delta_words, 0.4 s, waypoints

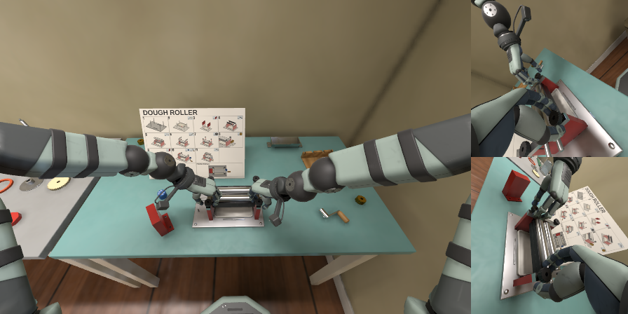R 77 505 287, 2 100 -1, -69 2 72, 28, tips 12 19 104, 21 60 105, 5 59 105, -8 36 48. L -90 503 287, 0 100 1, -100 0 -10, 28, tips 13 -19 104, 20 -60 106, 5 -60 105, -8 -34 51. Base. Camera 1481, 0 72 70, 100 0 0

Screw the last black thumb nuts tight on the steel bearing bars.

R left 1 up 2 away 1 ccw 49 close 1t500501500i500499500m500500501r500499506 L left 1 ccw 47 open 1t500500500i500501500m500499499r500500503 B500500500
